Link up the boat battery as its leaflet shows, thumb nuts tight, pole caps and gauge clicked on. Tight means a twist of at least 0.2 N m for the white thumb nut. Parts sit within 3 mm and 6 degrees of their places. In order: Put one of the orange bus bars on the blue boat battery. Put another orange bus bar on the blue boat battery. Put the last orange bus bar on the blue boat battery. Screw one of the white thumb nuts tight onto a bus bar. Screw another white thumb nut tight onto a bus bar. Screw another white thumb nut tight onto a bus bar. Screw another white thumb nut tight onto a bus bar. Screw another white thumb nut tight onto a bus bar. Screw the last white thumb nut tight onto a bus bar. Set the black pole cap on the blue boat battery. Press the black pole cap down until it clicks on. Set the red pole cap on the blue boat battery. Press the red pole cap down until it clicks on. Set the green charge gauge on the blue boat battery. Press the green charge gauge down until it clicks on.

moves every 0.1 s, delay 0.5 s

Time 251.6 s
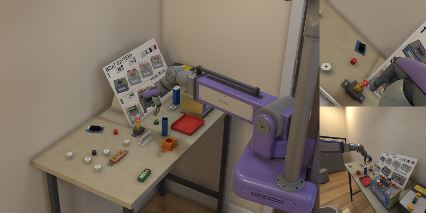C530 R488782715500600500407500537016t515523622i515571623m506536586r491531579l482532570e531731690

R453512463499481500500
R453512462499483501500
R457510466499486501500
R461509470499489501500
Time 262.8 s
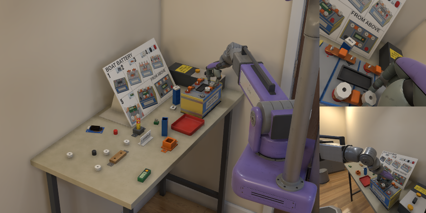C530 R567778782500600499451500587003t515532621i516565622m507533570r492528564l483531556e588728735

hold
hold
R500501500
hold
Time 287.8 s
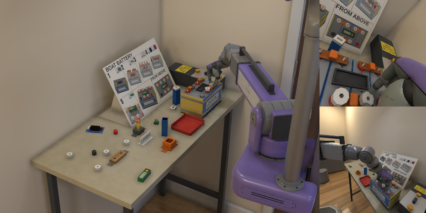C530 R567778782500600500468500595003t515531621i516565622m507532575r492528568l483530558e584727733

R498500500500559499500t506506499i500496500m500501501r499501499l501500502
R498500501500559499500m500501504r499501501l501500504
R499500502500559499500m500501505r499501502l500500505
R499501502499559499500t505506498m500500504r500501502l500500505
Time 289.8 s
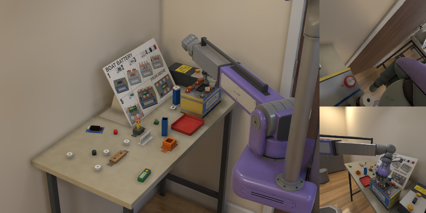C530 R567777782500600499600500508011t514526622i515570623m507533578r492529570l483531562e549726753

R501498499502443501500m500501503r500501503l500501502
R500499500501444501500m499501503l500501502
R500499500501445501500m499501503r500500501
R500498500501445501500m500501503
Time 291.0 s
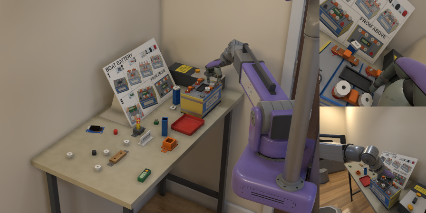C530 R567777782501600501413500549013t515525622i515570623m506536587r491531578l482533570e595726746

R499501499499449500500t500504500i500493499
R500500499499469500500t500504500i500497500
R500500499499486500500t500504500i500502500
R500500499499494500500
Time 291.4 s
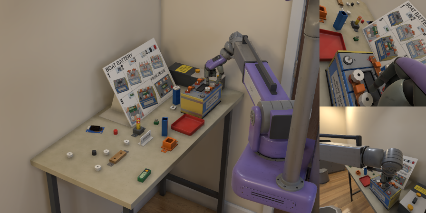C530 R567777782500600501406500466013t515525622i515570623m506536587r491531578l482533570e594726770

R500499499499506500500t500503499i500497499m500500499r500500499l501500500
R500499500500530500500t501508497i501491498m500499496r500499496l501499497
R500500499500550500500t501512495i502487497m500498496l502499496
R500500498500558500500t502511496m500498496r500499496
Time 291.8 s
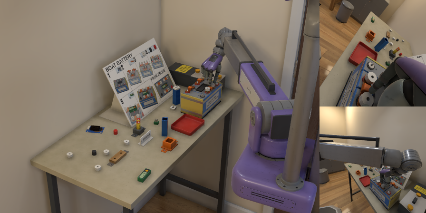C530 R567777782500600501434500425007t515530622i515567623m506536587r491531578l482533570e585727780

R501499499500559501500t501504499i500496500m500498496r500499496l502499496
R500499499501558501500t502504499m500498496r500499496l501499496
R500500499501558500500m500499496r500499496
R499500499501560500500t503506499i501494499r500499496l500500499
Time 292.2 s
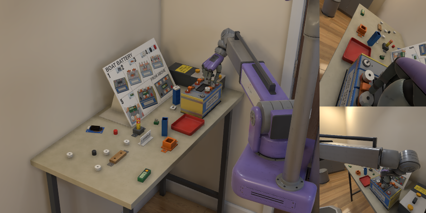C530 R567777782500600500411500455004t514532621i516565622m506535584r491531576l482532568e592727773

R499499500502559500500
R500499500502558500500
R499500500502557500500t502508498i500494499m500500499r500501498
R499500499502556499500
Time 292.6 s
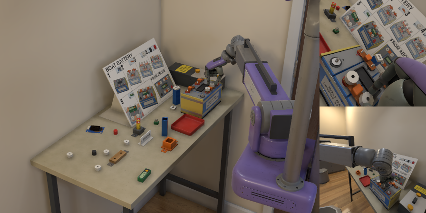C530 R567777782500600499408500539002t514532621i515565623m506533580r492530572l483531563e596727750

R499500500502557499500
R499500500501558499500
R499500500500558499500
R499500500500559499500
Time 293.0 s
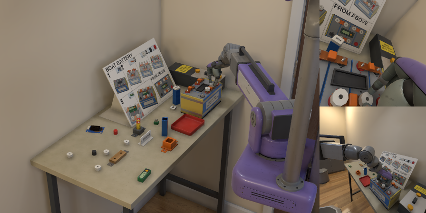C530 R567777782499600500470500596002t515532621i516564622m506533578r492529570l483531562e584727732

R499501500500559499500
R499501500500558499500
R500501500499559499500t502508498i501492498
R500502501499560499500t502508498i501492498m500500497r500499496l501500499
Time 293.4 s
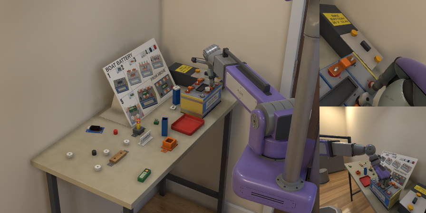C530 R567777782500600500553500585001t514533621i516563622m506533578r492530570l483531562e564727733

R500502502499554500500t503505499i501496499r500500497l501500498
R500501501499531500500t505500500i500501500m500500501r500500499l501500501
R501500501t506492502i499508501m500502507r500500503l500501506
Rt505488502i498511501m500503511r499500503
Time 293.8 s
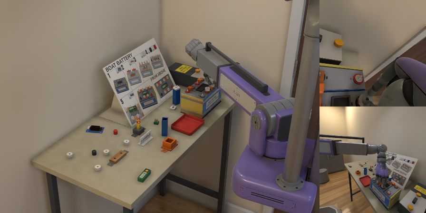C530 R567777782500600501599500514000t513537620i516559622m506533578r492530570l483531562e550726751

Rt503487502i498512502m500501504r499501503
R500500500t502489501i499510501m500501503r499501503
Rt501496501i500503501m500501502r500501503l500501502
R500498499500495500500t500500501r500501503l500501502
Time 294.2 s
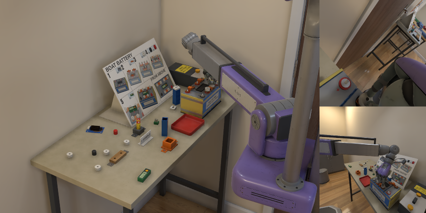C530 R566777782500600500594500465000t512537620i517558621m506534578r492530570l483531562e548726765

R500498499500476499500t499502500i500498500m500501502r500501503l500501502
R500497499500458499500r500500502l500501502
R500498498500450500500l500500503
R500498498501447500500
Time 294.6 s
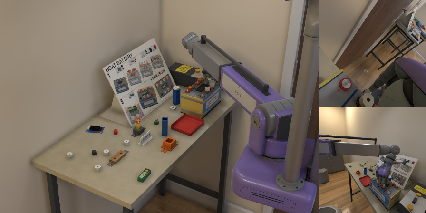C530 R567777782500600500594500465015t516524622i515572623m506536585r491531575l482531566e548727765

R500499499501447500500
R501499499501447500500
R501499499501448500500
R501498499501448501500
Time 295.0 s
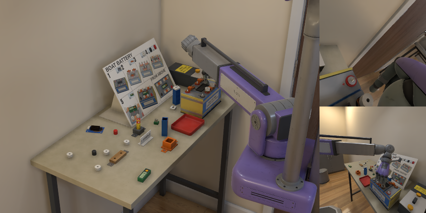C530 R567777782500600499599500517013t515526622i515570623m506537586r491531578l482532569e549726751

R500498500501447501500
R501499500501447501500
R501499500501447501500
R501499500501447501500
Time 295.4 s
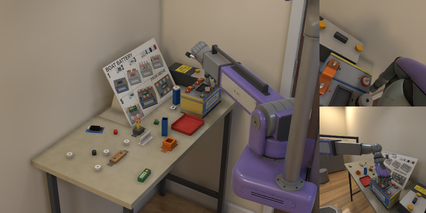C530 R567777782501600499558500582013t515526622i515570623m506537586r491531578l482532570e562726734

R500499500501448501500
R500499499500447501500
R500500499499447501500
R501502500499452501500
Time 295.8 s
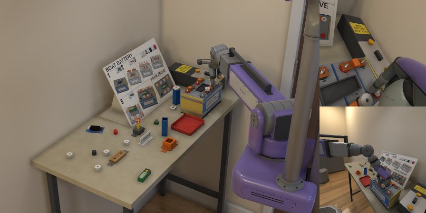C530 R567777782501600500482500598013t515526622i515570623m506537586r491531578l482532570e580726731

R500505500499471501500
R500507500t500502500i500495499
Rt501504500i501493499
Rt500504500
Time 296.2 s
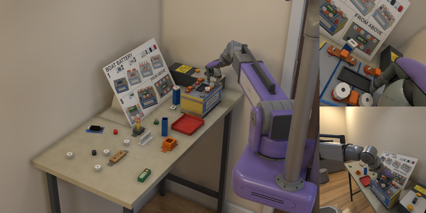C530 R567777782501600501418501557013t515526622i515570623m506537586r491531578l482532570e593726744

Rt500504500i500504500
R500500499t500501500
Rt502514495i502488497m500499498r500500498l501500499
Rt503528487i504471491m500498496r500499496l501499497
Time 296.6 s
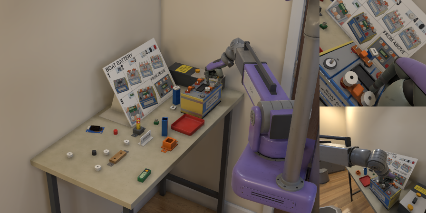C530 R567779782500600500406500534009t515527622i515566623m506537586r491531578l482532570e596728751

Rt505536481i506463485m500498496l502499496
R500499500500503500500m500498496r500499496l502499496
R500499500500514500500m500498496r500499496l502500496
R499499499500525500500m500499496r500499496l501499496
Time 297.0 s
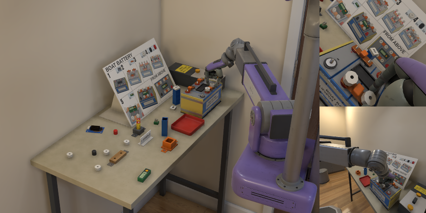C530 R567779782500600500406500535006t515531622i516567622m506537586r491531578l482532570e596728751

R499499499501530500500t505535481m500499496r500499496l501499496
R500499500501529500500t508535480m500499496r500499496l500499496
R500499500501520500500t511535480m500499496r500499496
R500499500500512499500m500499496r500499496
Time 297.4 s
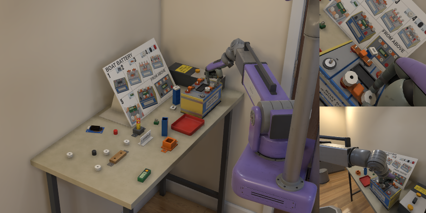C530 R567779782500600499410500543002t515532621i517564622m507534581r492530574l484531565e595728749

R501499501500509499500t513535480m500499496r500499496l500501499
R501499501500508500500
R501499500500507500500t514535480m500500497r500500496l501501499
R501499500500507500500
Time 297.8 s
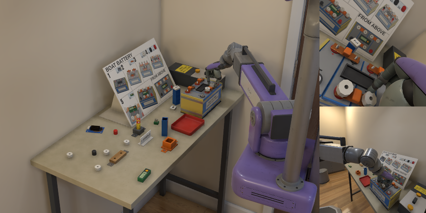C530 R566779782500600500433500574001t509532621i518563622m507533576r492529570l484530560e591728739

R500499500501508500500
R500499500501508499500
R500499500500508499500t514536480m500500499r500501498
R501499500500508500500
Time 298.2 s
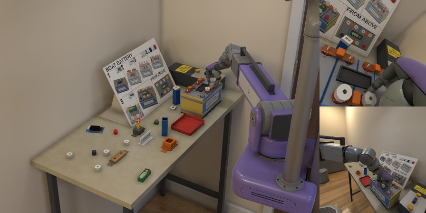C530 R566779782500600500442500582000t510532621i518563622m507532572r492528566l483531558e589728737

R501499500500508500500
R500499500500508500500t515536479r499500498
R500499500500508500500
R500499500500508500500
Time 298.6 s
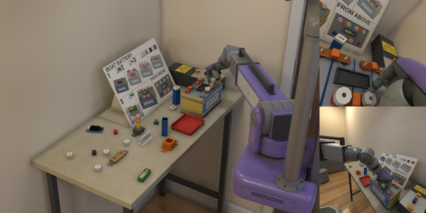C530 R566779782500600500452500588001t511532621i518563622m507532571r492528565l484531557e587728735

R500499500500508499500t516536480
R500499500500508499500
R501499500500509500500
R501499500500508500500
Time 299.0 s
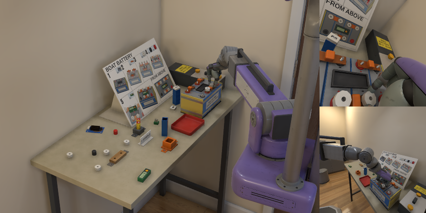C530 R566779782500600500462500593001t511532621i518563622m507532570r492529565l484531557e585728733

R500499500t516536479i504467486l500501500
R500499500500502500500
Rt517536479
hold
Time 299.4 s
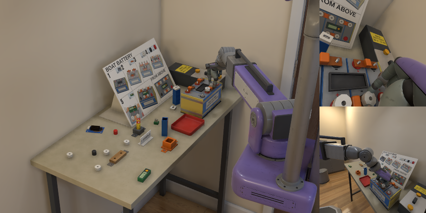C530 R567779782500600500473500596001t511532621i518563622m507532570r492529565l483531557e583728732

Rt513526488i502476491r500500499l500500501
Rt504508498i500493499l500499500
Rt500500499i501500500r500500501l501500500
Rt501500500i501501500r500500501l501500500
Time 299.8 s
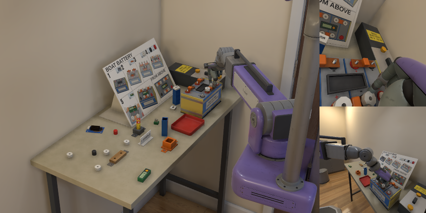C530 R567779782500600500477500597001t512532621i517563622m507532570r492529564l483532556e582728731

Rt501500500i501501500r499500500
Rt501500500r500500499
Rt502498500i501504500m500500501r500501500l500500501
Rt502497500i500505500r501500500
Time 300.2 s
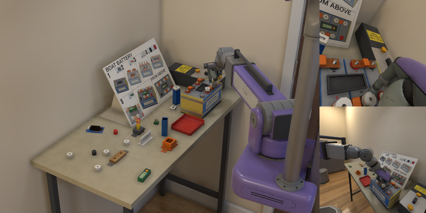C530 R566779782500600500477500597004t510530621i516564623m507532570r492529564l483531556e582728731

Rt501497499r500500501
Rt501498500m500501504r500500502l500500502
R500498499t501498500i499500500m500501506r499500503l500499504
R500494499t502498501i499500500m500502509r499501506l500499506
R500489499i498500500m500503509r500501506l500500505
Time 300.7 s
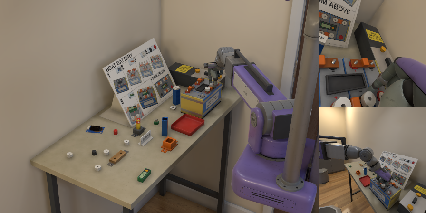C530 R567779782500600500478500597008t512527621i518568623m507532571r492529565l483531556e582728731

R500487499t502500501m500502507r500502506l500500506
R500488500m500501505r500502506l500502508
R500492500m500501504
Rl500501502
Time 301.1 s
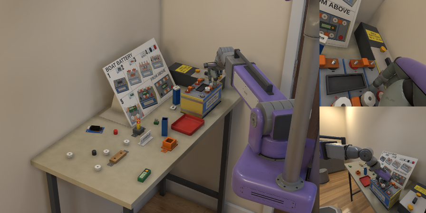C530 R567778782500600500478500597012t513524621i517570623m507533577r491529569l483530560e582728731

Rl500501502
Rm500501501
R499498498t500499500i500501500
R495490494
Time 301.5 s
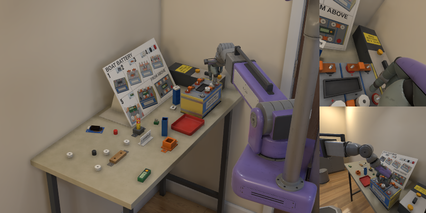C530 R567774782500600500478500597014t515524622i515570623m507535585r491531577l482532568e582724731

R488483488l500500501
R476485479500498500500
R465491470499495500500
R458498465499493500500
R454504463500491500500
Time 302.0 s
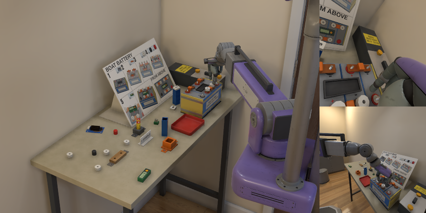C530 R566772781500600500477500597015t515524622i515571623m507537587r491532578l482532570e581722730

R453508463500490500500
R452509463500489501500
R453510463499488501500
R453511463499488501500
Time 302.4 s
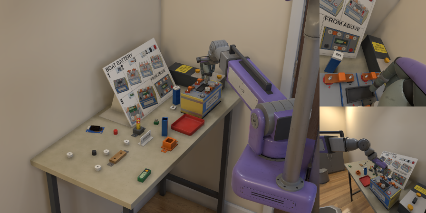C530 R552768769500600500471500596016t515524622i515571623m507537587r491532578l482532570e571719720

R453511462500487501500
R454511462500486501500
R455511460499485501500
R457511459499485500500
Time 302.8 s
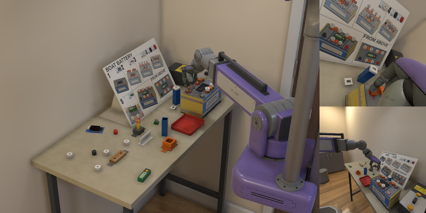C530 R531772754501600500456500590016t515524622i515571623m507537587r491532578l482532570e558722708

R458511458499484500500
R458511457499484501500
R461511457499485501500
R462511455499485501500
